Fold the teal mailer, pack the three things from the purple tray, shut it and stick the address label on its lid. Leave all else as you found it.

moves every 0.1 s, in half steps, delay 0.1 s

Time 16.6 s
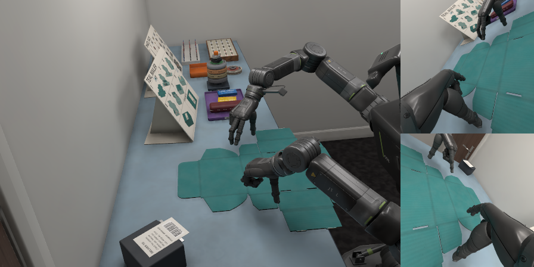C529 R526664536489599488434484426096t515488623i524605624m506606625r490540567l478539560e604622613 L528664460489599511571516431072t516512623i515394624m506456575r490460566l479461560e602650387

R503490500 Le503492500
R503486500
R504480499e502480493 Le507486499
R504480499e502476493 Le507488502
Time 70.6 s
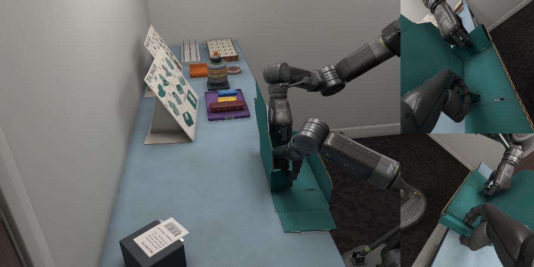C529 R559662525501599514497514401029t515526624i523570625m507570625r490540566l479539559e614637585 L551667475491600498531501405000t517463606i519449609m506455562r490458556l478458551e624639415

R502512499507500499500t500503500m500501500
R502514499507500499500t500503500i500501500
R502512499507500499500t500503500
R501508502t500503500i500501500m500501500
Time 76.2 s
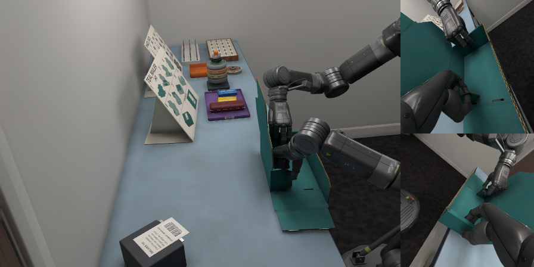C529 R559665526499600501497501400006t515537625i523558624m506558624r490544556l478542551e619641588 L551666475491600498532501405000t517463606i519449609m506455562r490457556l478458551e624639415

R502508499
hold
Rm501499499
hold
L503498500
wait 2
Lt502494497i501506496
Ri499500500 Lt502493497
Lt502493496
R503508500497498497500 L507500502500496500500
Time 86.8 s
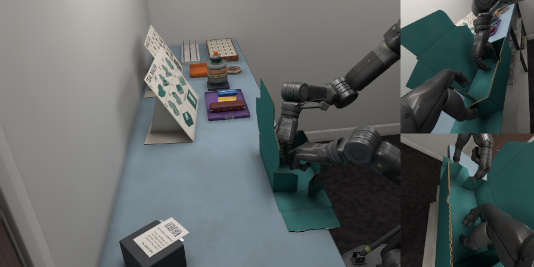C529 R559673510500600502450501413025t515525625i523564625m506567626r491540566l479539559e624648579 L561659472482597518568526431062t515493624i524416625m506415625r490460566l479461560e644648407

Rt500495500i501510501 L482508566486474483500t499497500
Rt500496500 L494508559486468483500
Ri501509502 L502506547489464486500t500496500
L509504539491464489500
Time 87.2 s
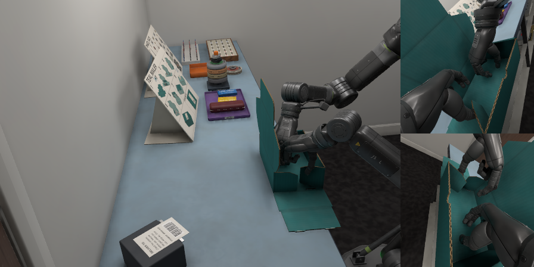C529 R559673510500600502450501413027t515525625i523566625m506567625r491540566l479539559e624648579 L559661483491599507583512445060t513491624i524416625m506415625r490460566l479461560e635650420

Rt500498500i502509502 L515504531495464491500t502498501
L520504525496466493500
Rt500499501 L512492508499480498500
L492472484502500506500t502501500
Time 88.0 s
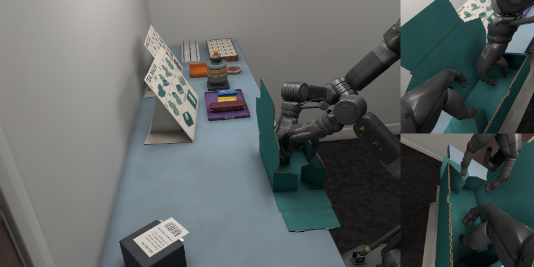C529 R559673510500600501450501414026t515526625i524567625m506568626r491540566l479539559e624648580 L560650483486598514587519455059t516490625i524416625m506415625r490460566l479461560e635650420

Rm500501501
Rt499500500i501508502m500501501 L497500500t499501500
Rt499501500
R502530506
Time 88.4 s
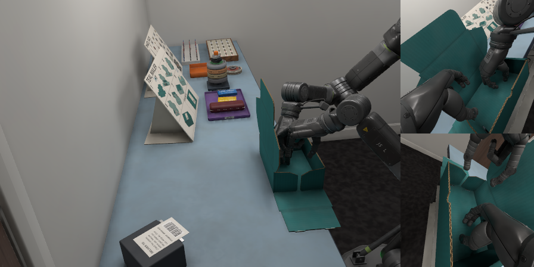C529 R559673510500600501450501413026t515525625i524567625m506567625r491540566l479539559e625649580 L560648483485598516586521454061t515491624i524416625m506415625r490460566l479461560e635650420

hold
Rt499502500m500500501 L496504498
L495504497
hold
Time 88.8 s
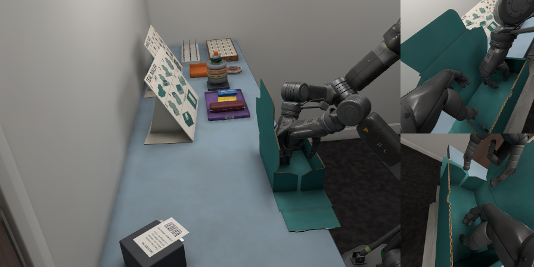C529 R559673510500600501450501413026t515526625i524567626m506567626r491540566l479539559e625649580 L560649482485598516586521454061t515491625i524416625m506415625r490460566l479461560e635650420

Rt499503500
hold
Rt499503499i500507501
Rt499503499m500499500 L499500496502500499500t500502500i500497500m500498500
R502530506t499504499 L513498471512502493500t500508500i500492500m500492500
R504528507 L530494442525504487500t500513500i500487500m500487500
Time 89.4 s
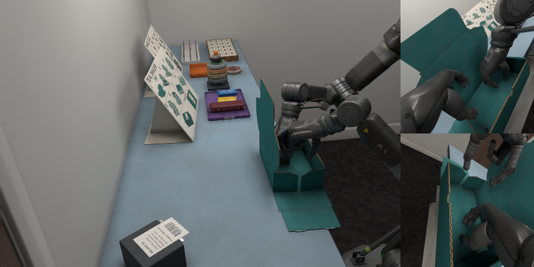C529 R559673510500600501450501413026t515526625i524567625m506567625r491540566l479539559e625649580 L560649482485597517586521454063t515492625i524414625m506414625r490460566l479461560e635650419

L541492420533506483500t500516499i500486500m500484500e563504441
R505526506t499504499 L544494412533504481500t500513498i500490500m500487500e568502444
Rt499504499m500498500 L542506406529498479500m500492500
L540520400525492477500i500496499
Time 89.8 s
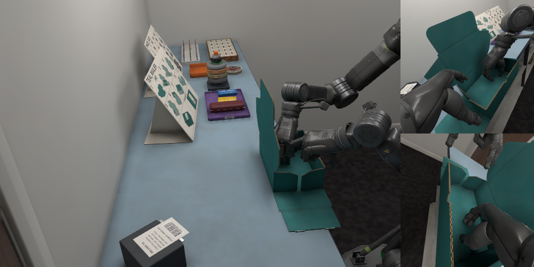C529 R559673510500600501450500413023t514529624i523567625m506567625r491540566l479539559e625649580 L570648464498592539588520457096t515511623i524397625m506395625r490460566l479461560e650651406

Rt500499500i501506502m500498500 L539530396522490477500
R504524507 L540532395521488475500
Rt501498501 L537532394521488475500
L539532393521488475500e562492475
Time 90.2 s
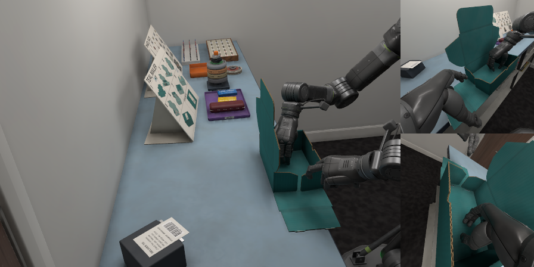C529 R559673510500600500450500414023t514528624i524567625m506565625r491540566l479539559e625649580 L578653444509584553594511466096t515512623i524394624m506394625r490460566l479461560e665649397

L537532394521488475500
Rm500501500 L538536399521488475500
Rt501498500i501505501 L532550419522486477500
L525568446524484475500
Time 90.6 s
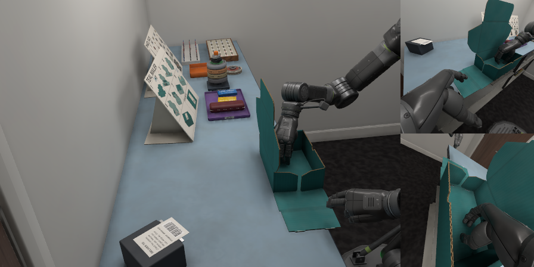C529 R559673510500600500450500414023t515528624i524567626m506566625r491540566l479539559e625649580 L586660424516573566597500476096t515512623i524394624m506394625r490460566l479461560e675648394

L518584472525484477500
L513588484522484479500
L506588501515488487500
L497578515
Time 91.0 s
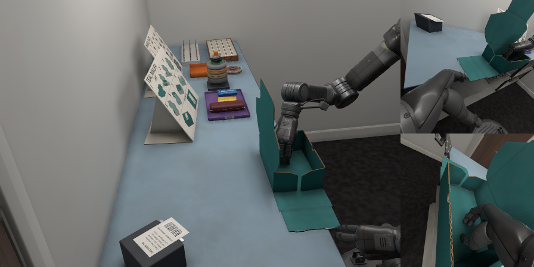C529 R559673510500600500450500414023t515528624i524567625m506566625r491540566l479539559e625649580 L590676421518560578598490485096t515512623i524394624m506394625r490460566l479461560e679651399

Rt501498501 L492554540
Ri501504502 L490524554
Rm500501500 L491506543
hold
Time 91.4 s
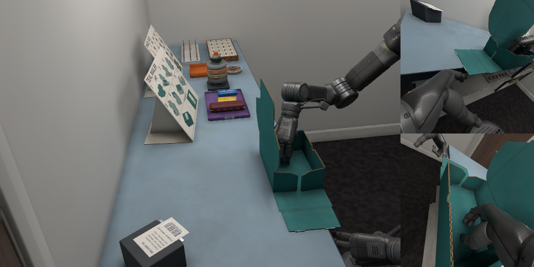C529 R559673510500600500450500414023t515528624i524567626m506566625r491540566l479539559e625649580 L589684428518559579598490486096t515512623i524394624m506394626r490460566l479461560e679654403

hold
Rt500498500i500504501 L496498501
Lm501498499
Lm501497499
Rt500499500
hold
Ri501504501 Lm500497499
Rt501500500
Rt501500500 Lm500497499
Rt500501500 L494498502m500497499
hold
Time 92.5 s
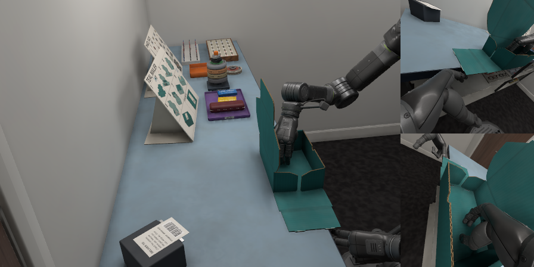C529 R559673510500600500450500414025t515527624i524567626m506567625r491540566l479539559e625649580 L589684429517560578599490486096t515512623i524394624m506394625r490460566l479461560e679655404

Lm501496499
hold
Ri501503500
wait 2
Rm500499500
Rt499500500i501501501
hold
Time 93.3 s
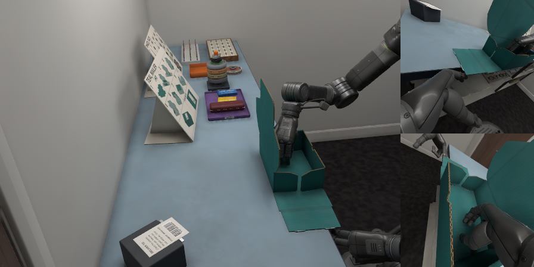C529 R559673511500600501449501414025t515527624i524567625m506566625r491540566l479539559e625649580 L589684429517560578599490487096t515512623i524394624m506394625r490460566l479461560e679655404

Lm500497498
hold
Ri501501501
hold
Ri500500501
Lm500496499
hold
Rt499501500
Rt499502500
hold
Ri501500501
hold
hold
Rt499501500
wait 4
Lm500497500
hold
hold
Ri500501500 Lm501498499
hold
hold
hold
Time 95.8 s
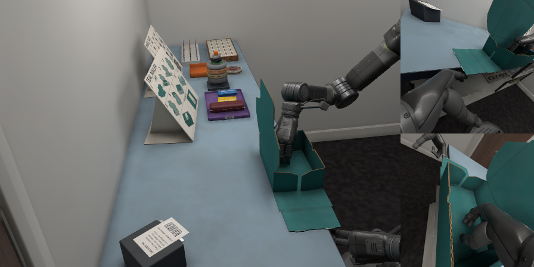C529 R559673510500600501450501414023t514528624i524567625m506566625r491540566l479539559e625649580 L589684429517560579599490487096t515512623i524394624m507393626r490460566l479461560e679655404

hold
Rt500500499i501499500
Lm500498499
Rt500499500
Rm500501500
hold
hold
Ri500499501
Rt501499501
hold
hold
Lm500497498
Rt501499500
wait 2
Lm500495499
Rt501499500 L493494501t500492502i500505502m500501500
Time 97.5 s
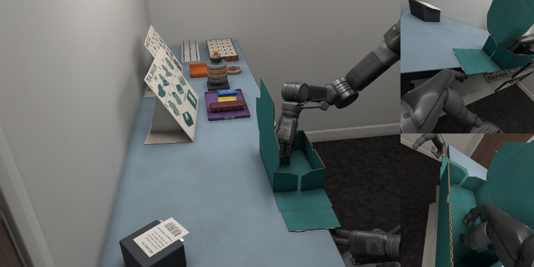C529 R559673510500600500450500414024t515528624i524566626m506567625r491540566l479539559e625649580 L589684429517560578599490486096t515512623i524394624m506394625r490460566l479461560e679655404

R504526507 L493472501498504501500t500487501i500511501m500509500
R504528507 L491444502499506506500t500484501i500514501m500512500
L488428505498510510500t500488500i500510499m500512500
R503530510i500501500 L486426509499510511500t500488500i500510499m500512500
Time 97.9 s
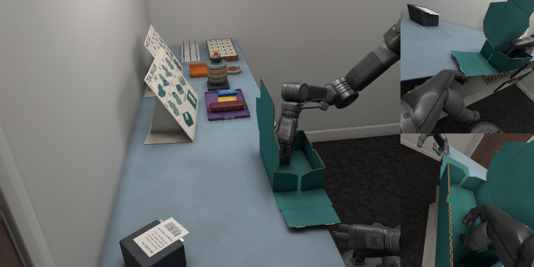C529 R559673510500600500450500414024t515527624i524565625m506567625r491540566l479539559e625649580 L588676429517561578598493483072t515495624i524409625m506407625r490460566l479461560e678654402

Rt502499500 L483430514498514517500t500488500i500512500m500512500
L477430519498518523500t500488500i500513500m500512500
Rt502499501 L472442526496522527500t500490500i500512500m500512500
L471450531497524528500t500491500i500510500m500512500
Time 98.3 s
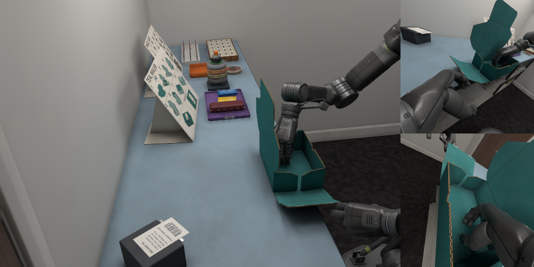C529 R559673510500600501450500414024t515527624i524566625m506567625r491540566l479539559e625649580 L585664432517564575597504474045t515483624i523423625m506421625r490460566l479461560e675652400

Ri499501501 L471458534498524530500t500499500i500501500m500501500
L471460534498524533500t500494499i500503500m500503499r500500498l500499498
L471464537498524533500t501489498i500505499m500505499r500500497l501500497
Rt502499501 L472468541497524531500m500506499l501500497
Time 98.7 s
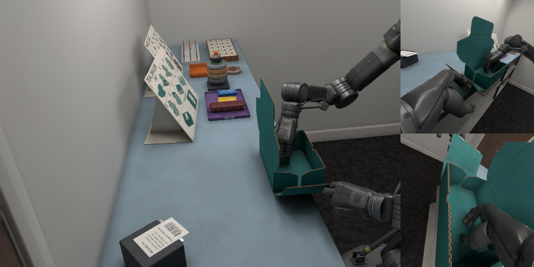C529 R559673510500600501450501413024t515527624i524566625m506567625r491540566l479539559e624649580 L580656438515569571588523459031t515475624i523431625m506428625r490460565l479461558e666652401

L473472546497524531500t501492498i500504499m500505499r500500497l501499497
L472474548497524531500t499507501i501495501m500499501r500500502l500500502
R502530509 L474478550497524531500t499509502i501493502r500500502l500500502
L474480550497524531500i501493502
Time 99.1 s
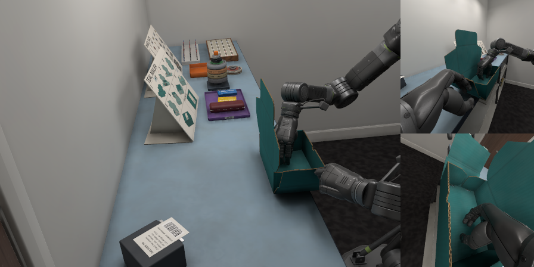C529 R559673510500600501450501413024t515528625i524566625m506567625r491540566l479539559e624649580 L575650447511573567571542443026t515473624i524432625m506432625r491460564l479461558e656653405

L475486552497524531500i501496501r500500502l500500502
L476490553497524531500
Ri500501501 L476494553497524531500
L476494553495524532500i500498500
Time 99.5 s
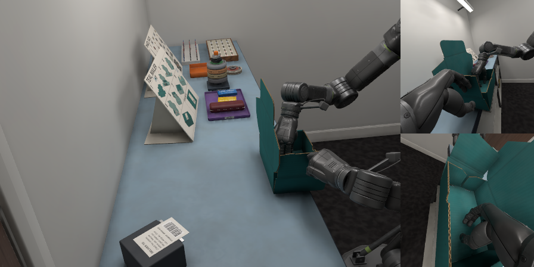C529 R559673510500600501450501413024t515528625i524566625m506567625r491540566l479539559e624648580 L570648457506576564550554432030t515476624i524430626m506431625r491460566l479461560e648653410

L477500550495524532500
L477506545497524531500i499499500
Rt503498500 L476510540496524529500
L476514537493524529500
